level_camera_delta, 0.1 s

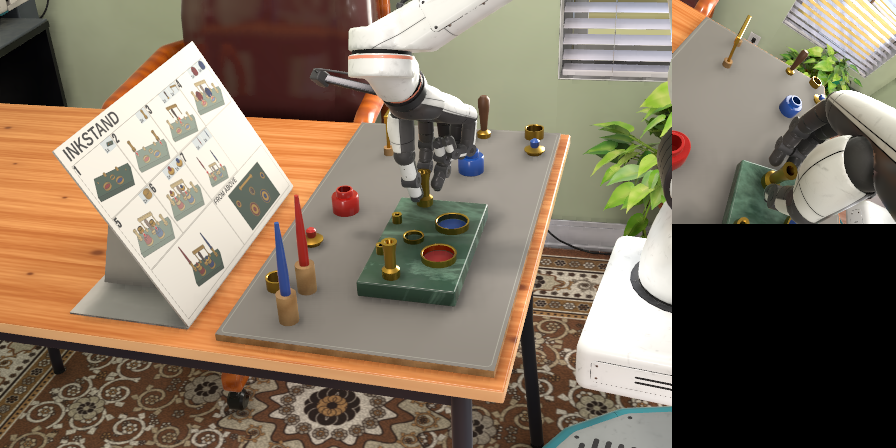R 77 692 1318, 0 100 -1, 54 1 84, 22, tips 22 45 177, 34 88 178, 9 88 178, -14 58 92, -30 56 84. Camera 1513, -4 50 87, 100 8 0

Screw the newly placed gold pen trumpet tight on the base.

R501499499501449500501t500500500i500501500m500500500r500500502l501499501
